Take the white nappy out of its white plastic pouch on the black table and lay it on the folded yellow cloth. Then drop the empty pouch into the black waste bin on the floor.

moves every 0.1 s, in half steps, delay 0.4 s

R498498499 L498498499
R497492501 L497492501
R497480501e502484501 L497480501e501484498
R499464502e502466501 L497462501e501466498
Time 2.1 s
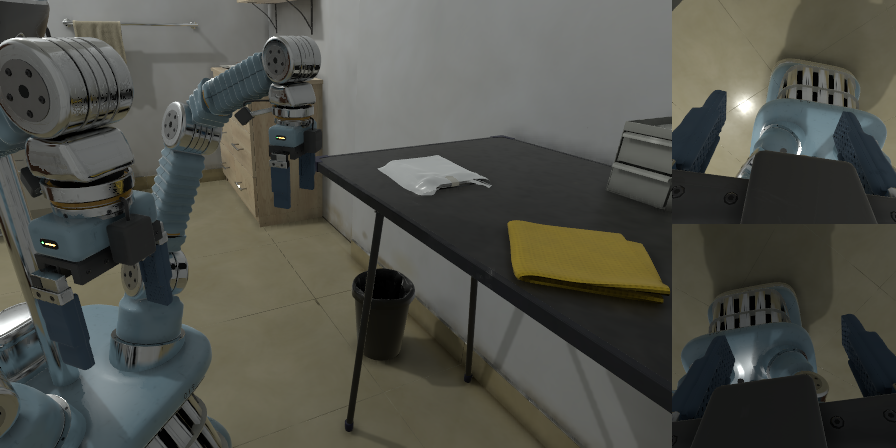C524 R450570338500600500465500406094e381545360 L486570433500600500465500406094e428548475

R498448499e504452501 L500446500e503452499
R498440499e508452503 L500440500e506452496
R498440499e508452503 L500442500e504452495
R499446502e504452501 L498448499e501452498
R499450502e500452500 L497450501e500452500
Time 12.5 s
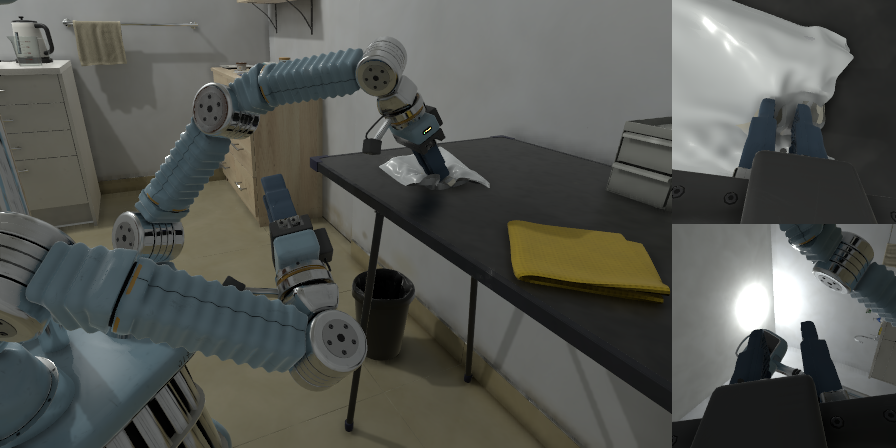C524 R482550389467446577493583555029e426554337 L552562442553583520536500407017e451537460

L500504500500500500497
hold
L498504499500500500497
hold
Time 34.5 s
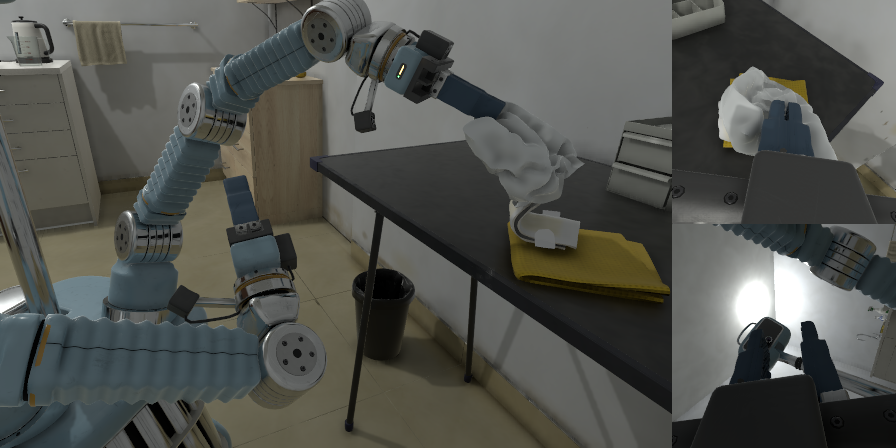C524 R472548381468445577493583556030e415559317 L551521380583539460456500410001e444534449

L502496501
hold
R500498500
hold
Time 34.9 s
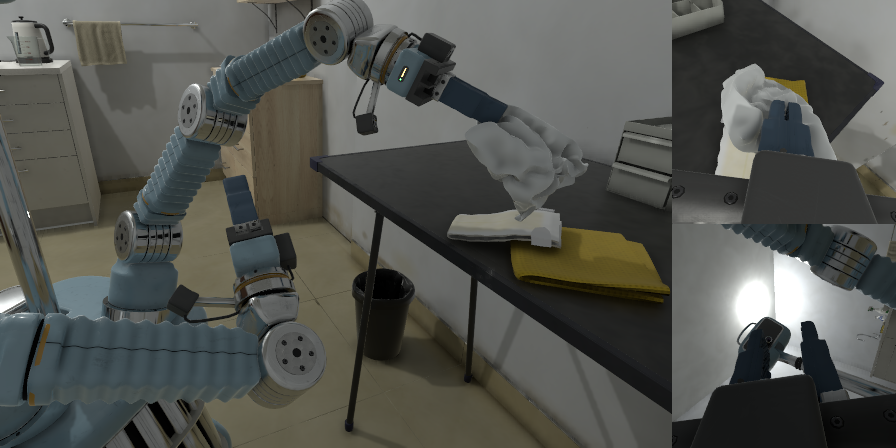C524 R472548381468445577493583556030e415559317 L554526378583540460456500410001e448537446

hold
hold
hold
hold
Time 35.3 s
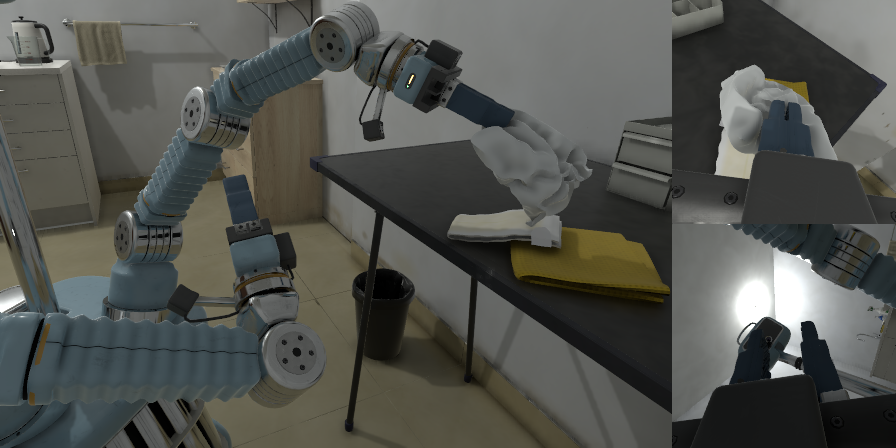C524 R471548381468445577493583556030e415559317 L555525378583539460456500410001e449538446

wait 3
L509500488496500492500
L520500475492502486500
L525504467492504482500
L527500467491504479500
L527500467491504479500
L525502467490504481500
L516500480
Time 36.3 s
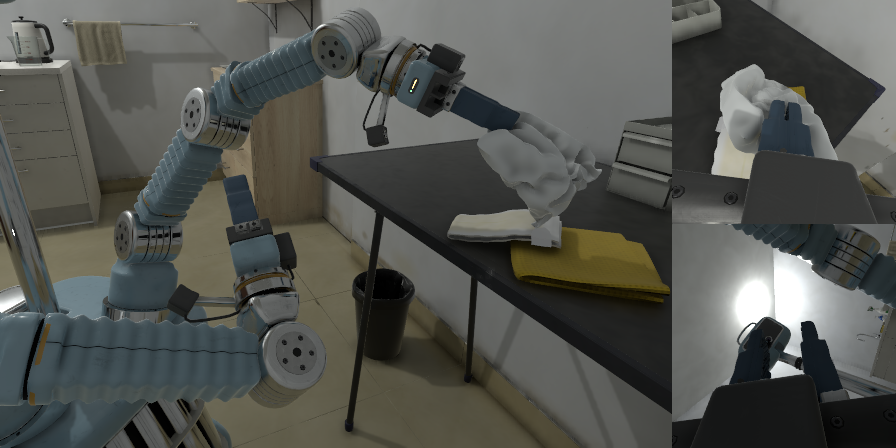C524 R471548381468445577494583556030e415559317 L556526376584535459456500410001e449538445

L503498492498502495500
L497494501
hold
hold
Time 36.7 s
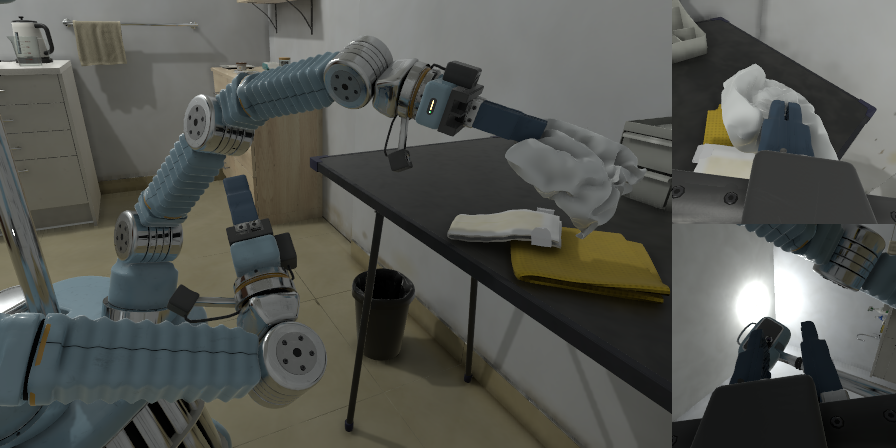C524 R471548381468445577493583556030e415559317 L562527369587522455454500411001e451540442

hold
hold
hold
hold
